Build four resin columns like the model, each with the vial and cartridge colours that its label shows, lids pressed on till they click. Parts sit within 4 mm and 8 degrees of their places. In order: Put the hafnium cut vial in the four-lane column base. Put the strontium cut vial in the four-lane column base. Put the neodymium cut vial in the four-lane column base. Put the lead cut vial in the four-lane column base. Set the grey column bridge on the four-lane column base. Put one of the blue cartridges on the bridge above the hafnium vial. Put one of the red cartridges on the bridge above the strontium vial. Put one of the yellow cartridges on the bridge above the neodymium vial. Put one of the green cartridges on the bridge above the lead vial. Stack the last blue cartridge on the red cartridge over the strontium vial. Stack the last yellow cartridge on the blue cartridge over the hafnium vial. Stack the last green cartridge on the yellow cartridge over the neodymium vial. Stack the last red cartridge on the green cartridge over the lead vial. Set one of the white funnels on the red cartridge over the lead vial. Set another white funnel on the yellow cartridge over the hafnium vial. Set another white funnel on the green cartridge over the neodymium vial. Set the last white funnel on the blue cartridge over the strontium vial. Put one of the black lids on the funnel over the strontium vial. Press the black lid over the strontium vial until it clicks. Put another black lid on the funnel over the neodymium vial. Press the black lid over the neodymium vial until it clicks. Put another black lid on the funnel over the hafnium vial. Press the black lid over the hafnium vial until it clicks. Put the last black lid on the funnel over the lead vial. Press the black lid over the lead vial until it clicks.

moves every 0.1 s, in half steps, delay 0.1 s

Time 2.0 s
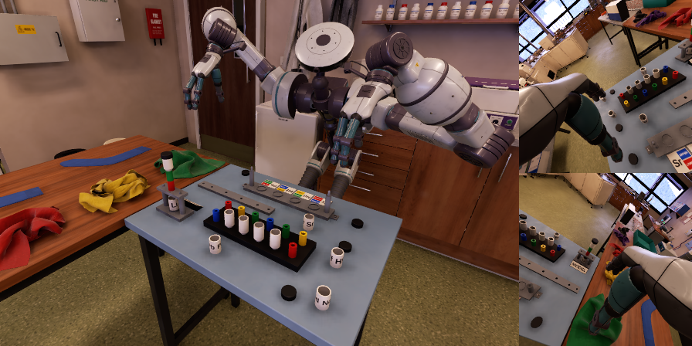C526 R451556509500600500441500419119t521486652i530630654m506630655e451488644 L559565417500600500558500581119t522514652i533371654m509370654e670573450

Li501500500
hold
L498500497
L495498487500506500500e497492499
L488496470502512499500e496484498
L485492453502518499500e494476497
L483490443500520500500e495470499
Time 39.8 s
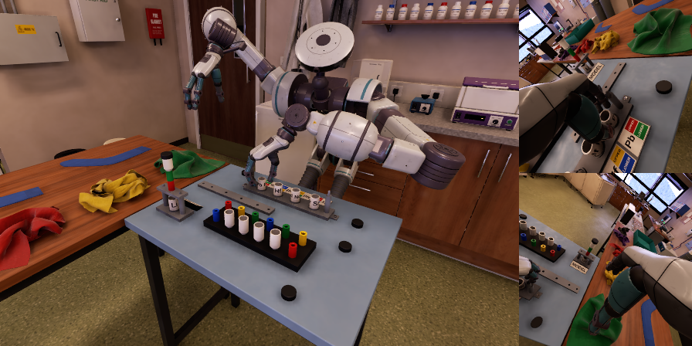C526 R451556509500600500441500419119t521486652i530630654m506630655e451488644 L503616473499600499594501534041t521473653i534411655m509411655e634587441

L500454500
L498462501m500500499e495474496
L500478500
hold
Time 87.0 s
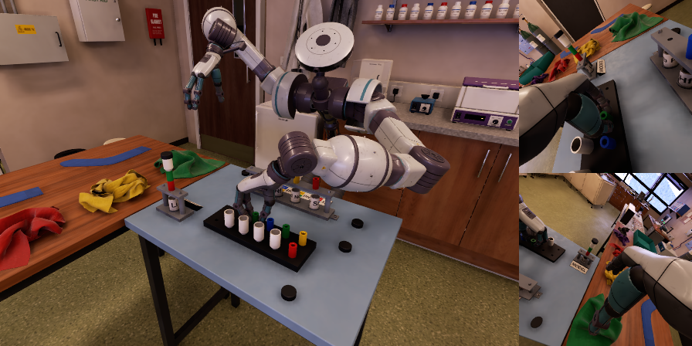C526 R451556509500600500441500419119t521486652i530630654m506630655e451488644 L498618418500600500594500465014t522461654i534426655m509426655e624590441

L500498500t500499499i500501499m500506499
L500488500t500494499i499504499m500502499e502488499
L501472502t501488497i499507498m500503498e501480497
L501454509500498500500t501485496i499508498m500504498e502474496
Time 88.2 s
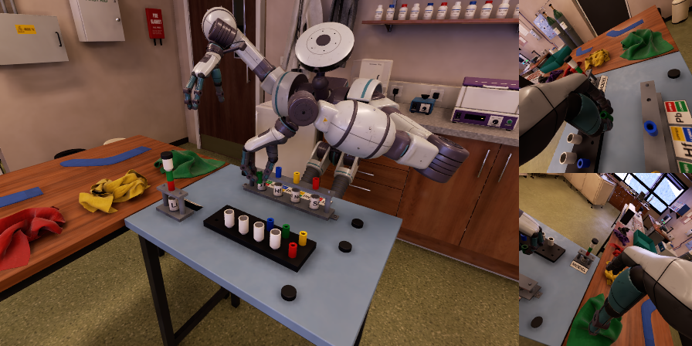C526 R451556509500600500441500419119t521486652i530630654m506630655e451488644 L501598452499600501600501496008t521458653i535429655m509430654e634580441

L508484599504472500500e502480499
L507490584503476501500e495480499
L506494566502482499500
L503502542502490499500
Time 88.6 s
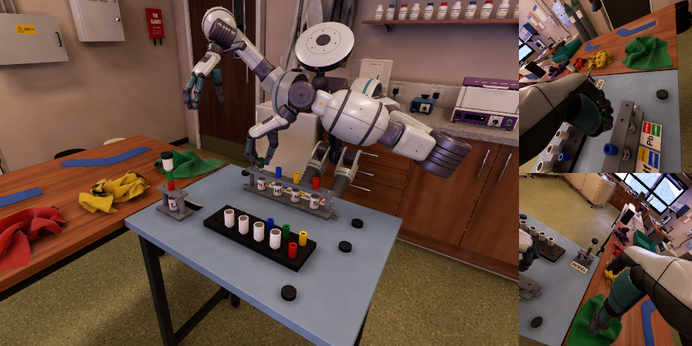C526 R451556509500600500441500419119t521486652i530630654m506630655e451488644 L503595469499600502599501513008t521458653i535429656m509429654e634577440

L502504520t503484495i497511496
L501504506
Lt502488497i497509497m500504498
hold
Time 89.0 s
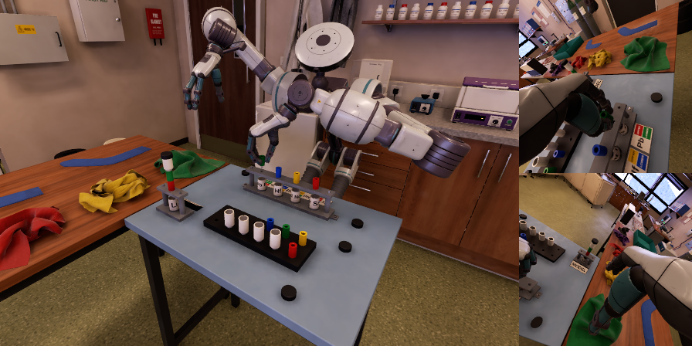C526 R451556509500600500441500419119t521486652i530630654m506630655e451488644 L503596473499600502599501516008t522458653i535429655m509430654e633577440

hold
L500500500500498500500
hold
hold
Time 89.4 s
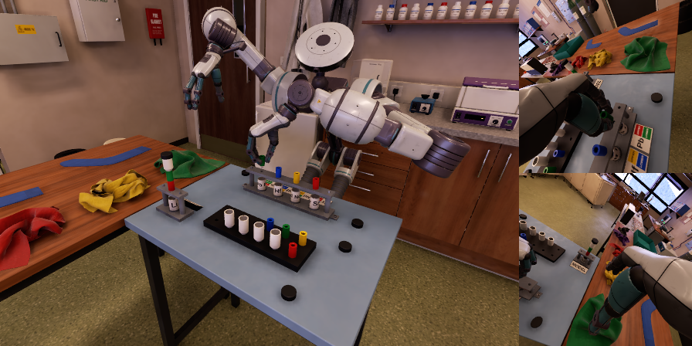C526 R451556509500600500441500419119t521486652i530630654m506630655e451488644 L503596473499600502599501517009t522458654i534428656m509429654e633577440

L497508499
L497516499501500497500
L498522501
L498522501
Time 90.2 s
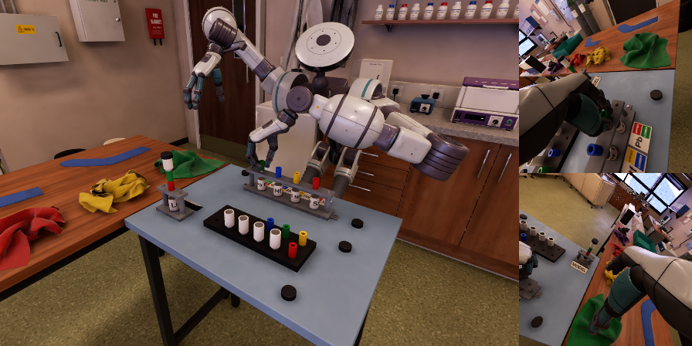C526 R451555509500600500441500419119t521486652i530630654m506630655e451488644 L503601473500600502599500517009t522458654i534428655m509429654e633579440

L499514498
Lt503483495
Lt502487496i498509497m500504498
L500508500t501496499i500503499m500501499
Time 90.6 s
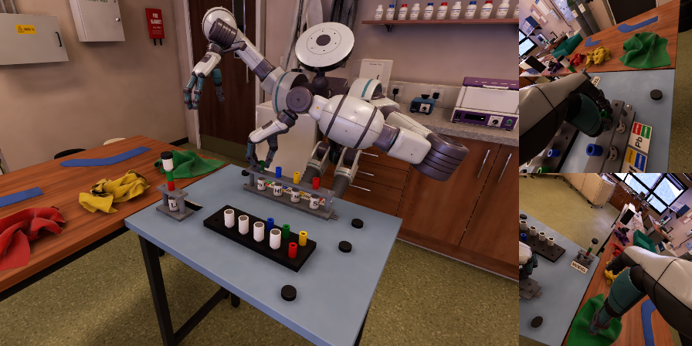C526 R451556509500600500441500419119t521486652i530630654m506630655e451488644 L503601473500600503599500517008t522458653i534428655m508430654e633580440

L500504500t500501500i501500500m500499500
Li500499500
Lm500499500
L500502500t500501500i499499500m500498500
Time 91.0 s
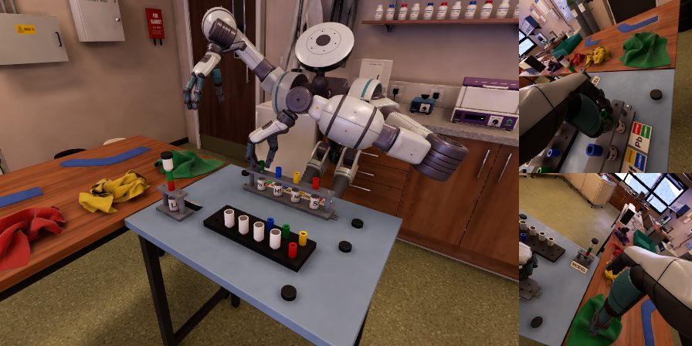C526 R451556509500600500441500419119t521486652i530630654m506630655e451488644 L503601473500600503599500517011t522460654i535427655m508429654e633580440

Lt500503500i499497500m500496501
Lt500506499i500491499m500491500
L499498498t500509500i500487499m500488501
L500482500t500506500i500492499m501491500
L500464500t500502500i500498500m501496500e495476499
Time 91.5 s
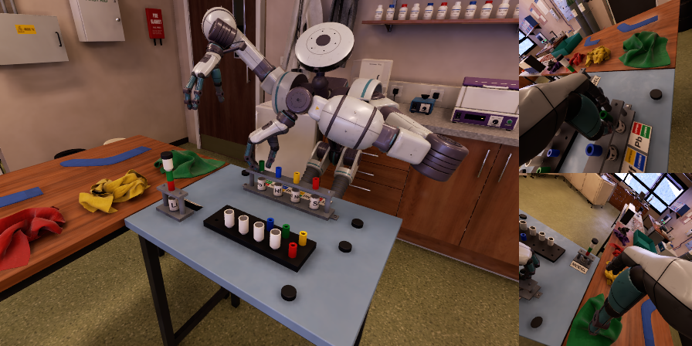C526 R451556509500600500441500419119t521486652i530630654m506630655e451488644 L503601473500600503599499517026t521466653i534418655m508420654e633580440

L503452501498500501500e495472499
L508452502e502472499
L516470504497500499500
L523488503497500499500
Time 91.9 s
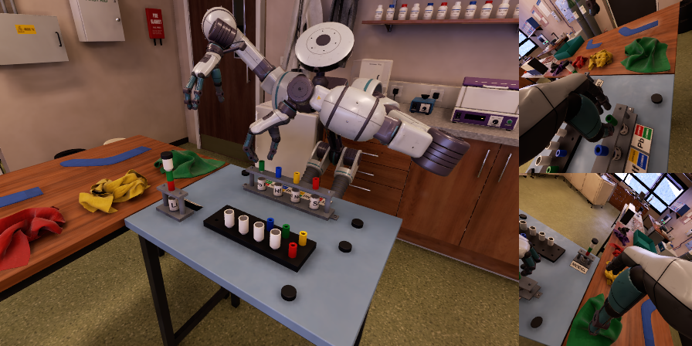C526 R451556509500600500441500419119t521486652i530630654m506630655e451488644 L503592473500600502599500517031t521468653i534416655m509416654e632574440

L524502505
L523506503
L513514502
L503522501
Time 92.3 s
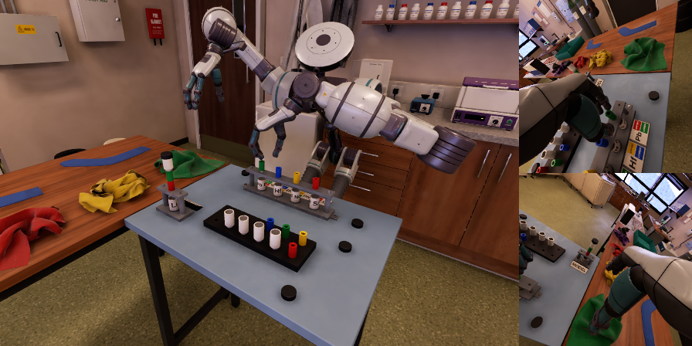C526 R451556509500600500441500419119t521486652i530630654m506630655e451488644 L509592474500600501599500517031t521468653i534416655m509416654e637574441

L499528498
L499530498
L499532498
L498534497m500499501
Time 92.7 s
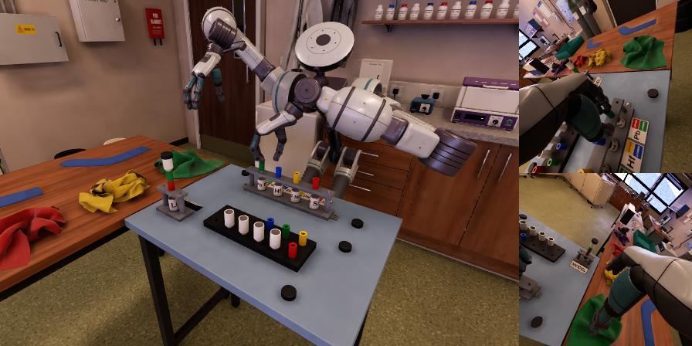C526 R451555509500600500441500419119t521486652i530630654m506630655e451488644 L508595474499600501599501517030t521468653i534418654m509417653e638576441

L498530497501500497500i500497501
Lm500497502
Li500495502
Lm500496503
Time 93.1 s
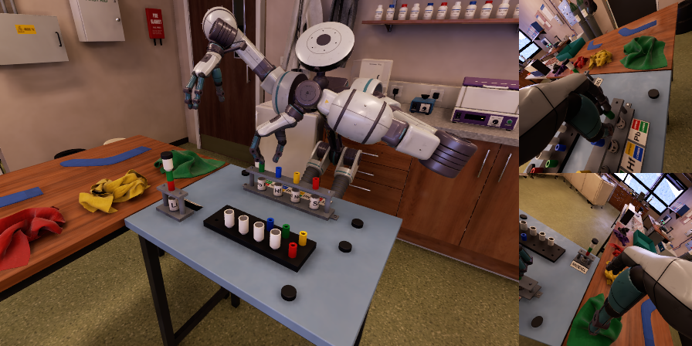C526 R452555509500600500441500419119t521486652i530630654m506630655e451488644 L508596474497600500599503517029t521468653i533419653m509418653e639578441

Li500494502
L501526497i501493502
L499514498m500495502
L500498496i501492502m500495502
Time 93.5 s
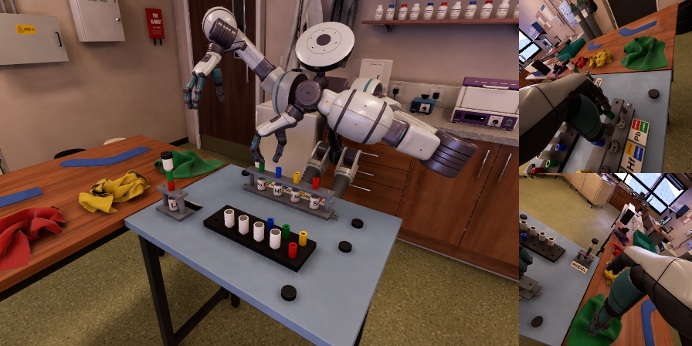C526 R452555509500600500441500419119t521486652i530630654m506630655e451488644 L508596474497600500599503517029t521468653i533419654m509418654e639578441

L499480489500502496500i501493502m500495502
L498468476501506497500
L499474450499512498500i500503499m500502499e507486500
L503490425499518498500i500505499m500503499
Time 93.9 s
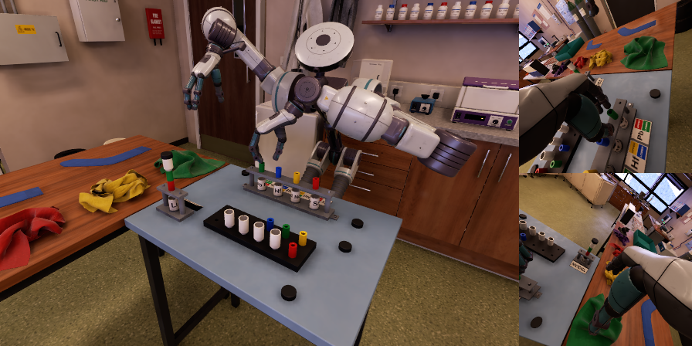C526 R451556509500600500441500419119t521486652i530630654m506630655e451488644 L508591470499600501599501513035t521468653i534411656m509413656e638575441

L503510408500522500500m500503499
L502524402500522500500
L499534402500522500500
L498536404500522500500
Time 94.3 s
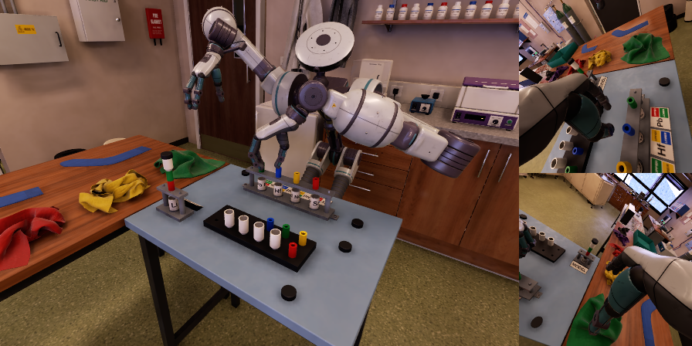C526 R451556509500600500441500419119t521486652i530630654m506630655e451488644 L509593453500600501600500499032t521468653i534416655m509416655e641578441

L500540408499522498500e493516500
L503542408497522499500
L503544408498522501500
L501544409500520500500
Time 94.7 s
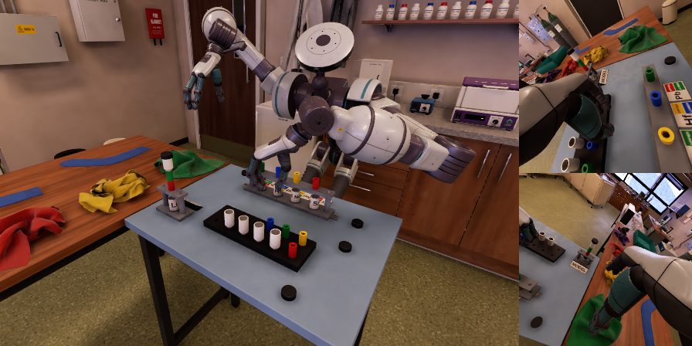C526 R451556509500600500441500419119t521486652i530630654m506630655e451488644 L509602432500600501598500482031t521468653i534416655m509416655e639582441

L500544415499518498500
L498544425497518499500
L499542450497512499500e482510501
L500538477497506499500e494506501
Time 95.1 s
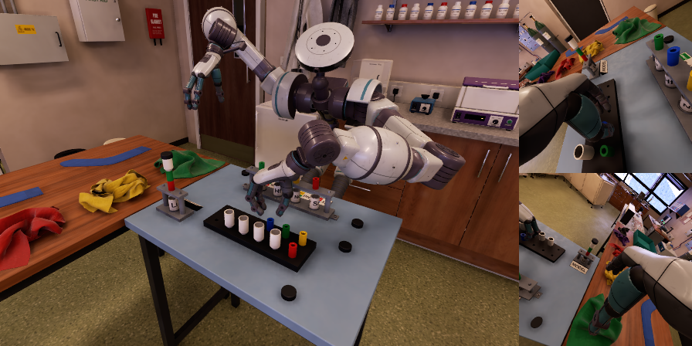C526 R451556509500600500441500419119t521486652i530630654m506630655e451488644 L509613412500600501594500467031t521468653i534416655m509416655e631588441

L502524492
L502514499
hold
hold
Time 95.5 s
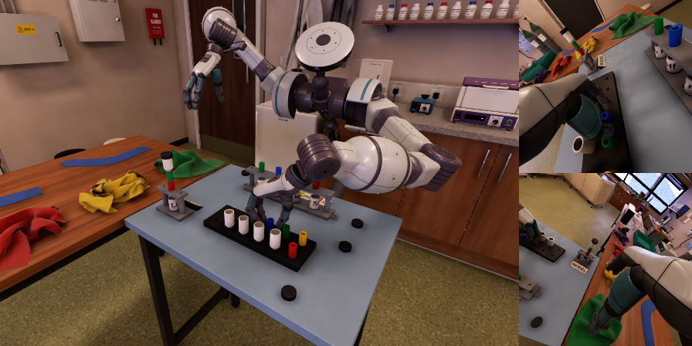C526 R451556509500600500441500419119t521486652i530630654m506630655e451488644 L509617410500600500594500465031t521468653i534416655m509416655e631588441

hold
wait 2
L500502500501500502500t500498500i500505500m500504500
L500504500t500496500i500506500m500506500
Li500506500m500506500
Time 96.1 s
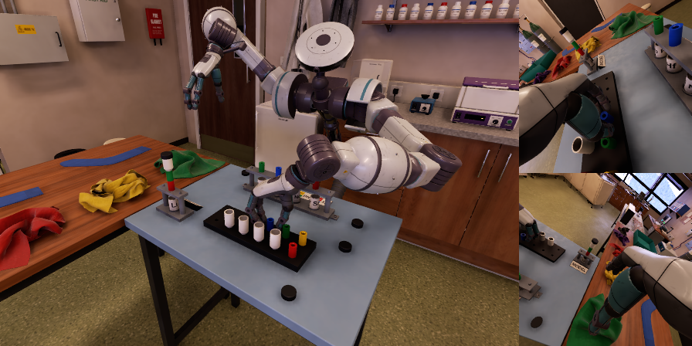C526 R451556509500600500441500419119t521486652i530630654m506630655e451488644 L509617411500600500594500465030t521468653i534417655m509417655e632589441

Lt500496500i500506499m500506499
Lt500496500i500506499m500506499
Lt500496500i500505500m500505500
Lt500496500i500504500m500504500
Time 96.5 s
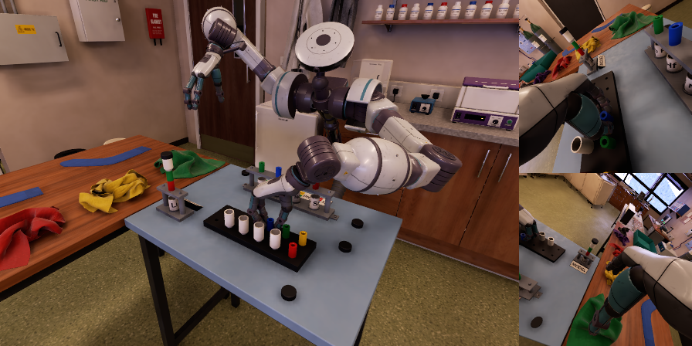C526 R451556509500600500441500419119t521486652i530630654m506630655e451488644 L509618411499600500594501465017t522463653i534426654m509425654e632589441

L500498500t500496500i500499500m500504500
L500488500t500501500m500505500
L501474502t500496499i499503499m500501499
L506454506502496499500t500490497i499507499m500503498
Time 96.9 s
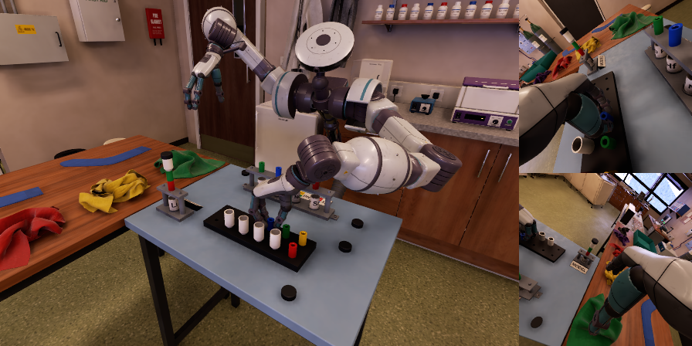C526 R451556509500600500441500419119t521486652i530630654m506630655e451488644 L509617411499600500594501465013t522461654i534426655m509429655e632589441

L515438514502492499500i499506499m500502498
L532428528500488500500t501489497m500504498
L550430543500482500500t502489497i499506498e567468505
L564440556502476499500t502488497m500505498e585470511
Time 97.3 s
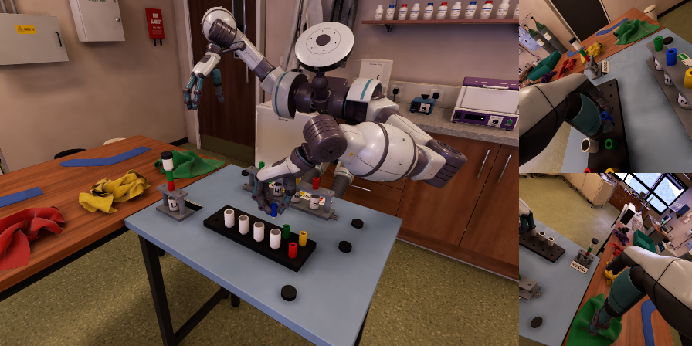C526 R451556509500600500441500419119t521486652i530630654m506630655e451488644 L514602415500600500596500472010t521459653i534428655m509429654e640582442

L570446561503472501500t502487496i498507497m499506497e592472516
L572454562503470501500t502485496i498508497
L573464564503470498500
L572468565503472498500
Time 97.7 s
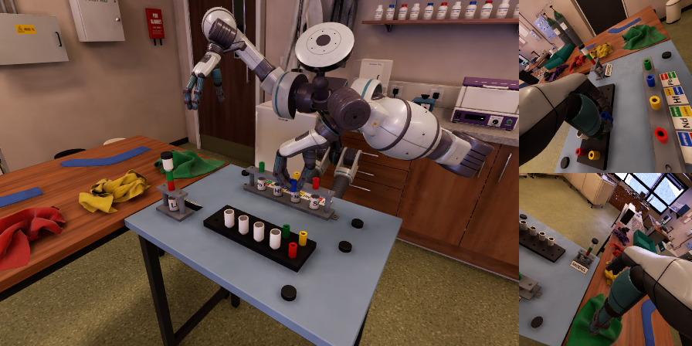C526 R451556509500600500441500419119t521486652i530630654m506630655e451489644 L527593427500600501600500491009t521459653i534428654m509429654e655578445

L570476561502472499500
L559484551503476501500
L546492540503482501500e554482527
L530502524502490499500e533486518
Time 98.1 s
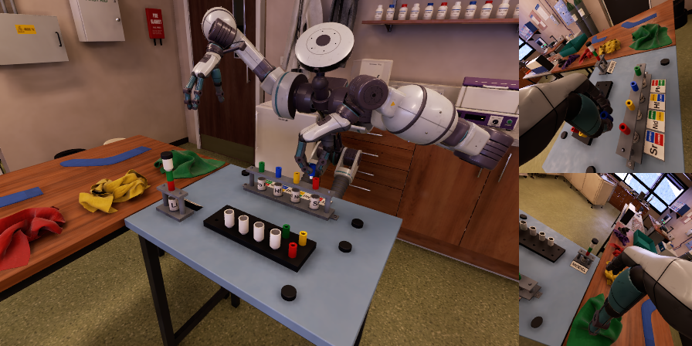C526 R451556509500600500441500419119t521486652i530630654m506630655e451489644 L542587440499600502599501511009t521458653i534428655m508429654e673575451

L516504512502494499500
L505506504
hold
hold
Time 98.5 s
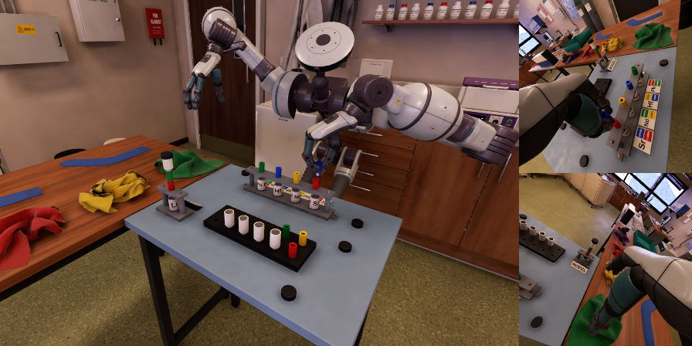C526 R451556509500600500441500419119t521486652i530630654m506630655e451488644 L546587444499600502599500517009t521458653i534428655m508429654e678573454

hold
hold
L496508498504500500500
L495516496509500499500
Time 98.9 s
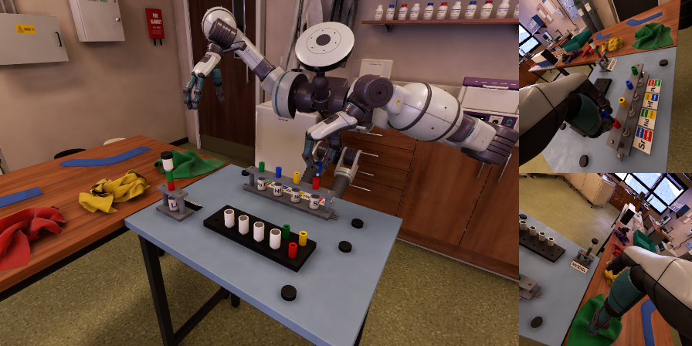C526 R451556509500600500441500419119t521486652i530630654m506630655e451488644 L546587444499600503599500517009t521458653i534428655m508429654e678573454

L496520498
L499520498
L502520499
L504520500
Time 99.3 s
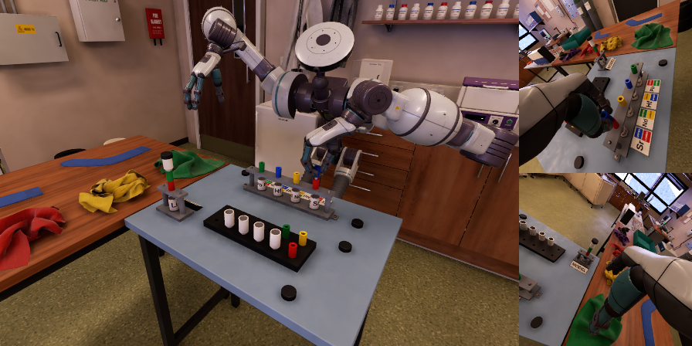C526 R451556509500600500441500419119t521486652i530630654m506630655e451488644 L546591443499600507599499517009t521458653i534428655m508430654e678575454

L502516499
hold
L500512500
hold
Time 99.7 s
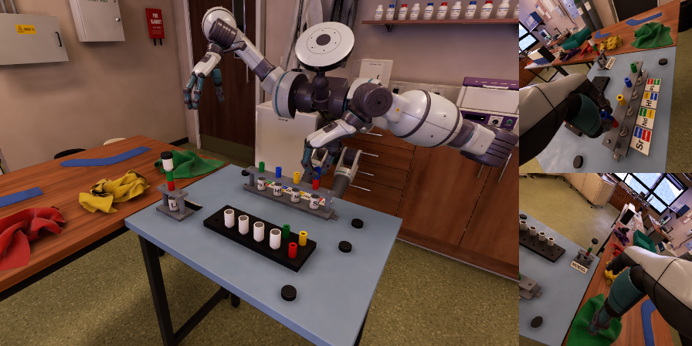C526 R451556509500600500441500419119t521486652i530630654m506630655e451488644 L546593443499600506599500517009t522458653i534429654m508430653e679575454

Lt501489497i499507498m500504499
L500506500t500496499i499502499m500501499
L500502500t500501500i500499500m500499500
hold
Lt500501500i500499500m500499500
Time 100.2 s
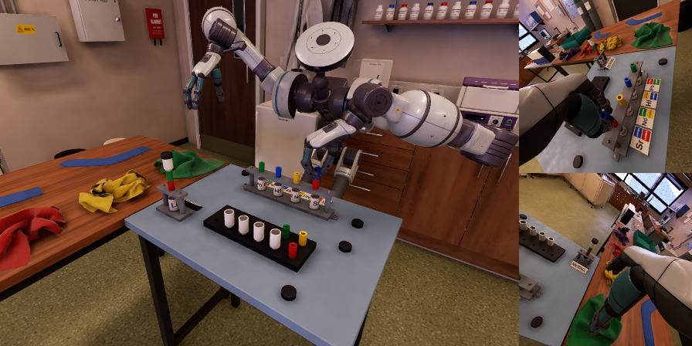C526 R451556509500600500441500419119t521486652i530630654m506630655e451488644 L546593443499600507599499517011t521459653i534428654m508429653e679575454

Lm500499500
Lt500503500i500497500m500496500
Lt500507500i500491500m500491501
L500498500t500508500i499488500m500488501
L500482500t500505500i499493500m501492501
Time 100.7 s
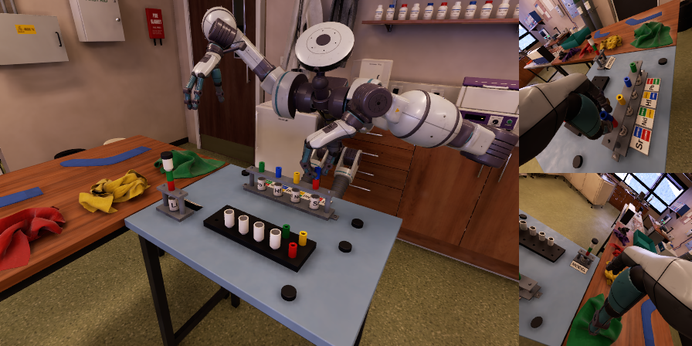C526 R451556509500600500441500419119t521486652i530630654m506630655e451488644 L546593443500600507599499517019t521463653i534423655m508424654e679576454

L500464500t500501500i500498500
L503454501497500499500
L506454503493500500500
L515468505491500501500
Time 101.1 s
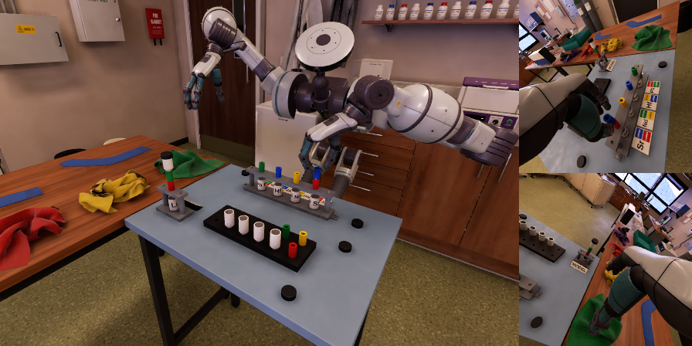C526 R451556509500600500441500419119t521486652i530630654m506630655e451488644 L546587443500600506599499517031t521468653i534416655m509416655e677574453

L522488506493500500500
L526500506
L523508503
L513516502
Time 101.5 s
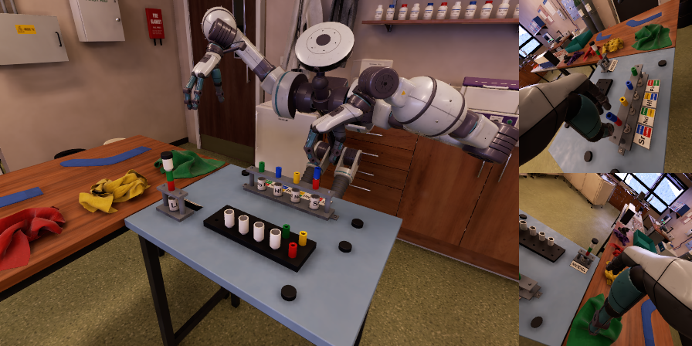C526 R451556509500600500441500419119t521486652i530630654m506630655e451488644 L551583444500600501599500517031t521468653i534416655m509416655e682572456

L504522500
L499526498e507500505
L497528499
L497530499499500498500
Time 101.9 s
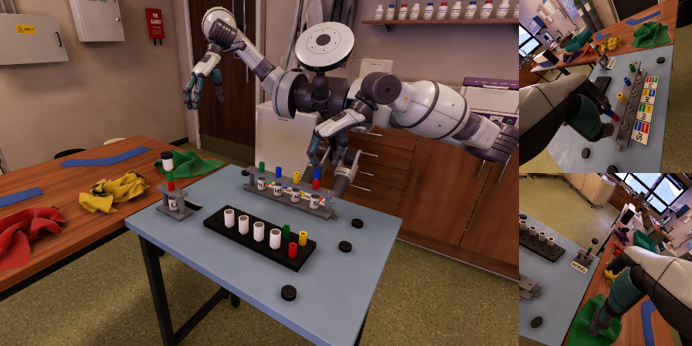C526 R451556509500600500441500419119t521486652i530630654m506630655e451488644 L552586444500600501599500517030t521468653i534418654m509416654e683573457

L498534497
L499530494i500497501
Li500495502m500497502
Lm500496502
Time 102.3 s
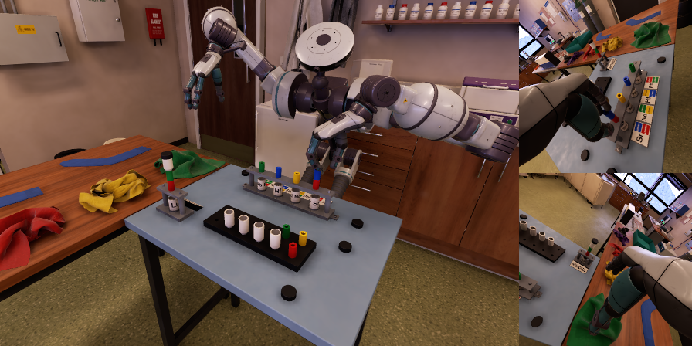C526 R451555509500600500441500419119t521486652i530630654m506630655e451488644 L551588445498600500599502517028t521468653i534420653m509419653e684573457

Li500494502
L501526497i500493502m500495502
L501512497i501493503
L499498494i501492503
